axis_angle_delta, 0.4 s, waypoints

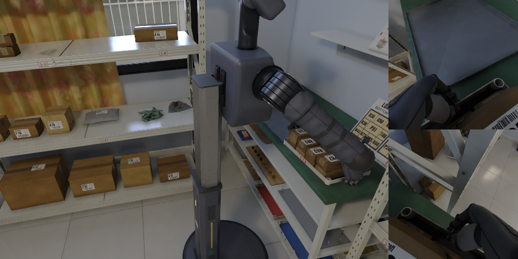R 549 -182 73, 28 40 -87, 9 -92 -39, 0, tips 15 40 124, 21 52 125, 4 53 125, -13 52 121, -28 50 109. L 550 195 74, 28 -40 -87, -9 -91 39, 0, tips 15 -38 124, 20 -51 125, 4 -51 124, -13 -50 121, -27 -49 109. Base. Camera -389 -889 940, 21 83 -52, 96 -27 -4

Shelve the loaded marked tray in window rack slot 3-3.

right position: -0.1 -0.1 15.3; rotation: 0.94 -0.28 -0.21 0.4; thumb: 0.6 3.8 -2.1; index: -0.2 -1.9 -1.0; middle: 0.1 -0.9 -0.5; ring: 0.1 -0.5 -0.2; little: 0.0 0.1 0.0
left position: -0.2 0.1 15.3; rotation: -0.94 -0.01 0.33 0.5; thumb: 0.5 -3.5 -1.9; index: -0.1 2.0 -1.1; middle: 0.1 0.8 -0.4; ring: 0.1 0.7 -0.4; little: 0.0 -0.1 0.0
base: 0.0 0.0 0.0
